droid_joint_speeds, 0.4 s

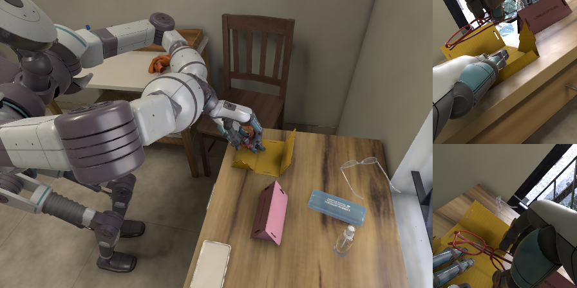R joints 147 22 -119 116 49 -81 111, 748 15 865, 22 -11 -97, 96 -14 23, 36, tips 21 30 153, 30 85 154, 6 86 154. L joints 107 59 -96 119 33 -31 62, 692 106 709, 13 -29 -95, -85 46 -25, 35, tips 73 -128 91, 37 -178 119, 6 -189 126. Torso joints 291. Base. Camera 766 -667 1548, -12 69 -71, 99 8 -10

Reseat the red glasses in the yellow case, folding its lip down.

[0.00, 0.00, 0.00, 0.01, 0.00, 0.00, 0.01, 0.83, 0.000, 0.000, 0.000, 0.000, 0.000, 0.000, 0.000, 0.000, 0.000, 0.08, 0.07, -0.08, 0.04, -0.03, 0.14, -0.07, 0.75, 0.000, 0.000, 0.000, 0.000, 0.000, 0.000, 0.000, 0.000, 0.000, 0.003, 0.000, 0.000, 0.000]
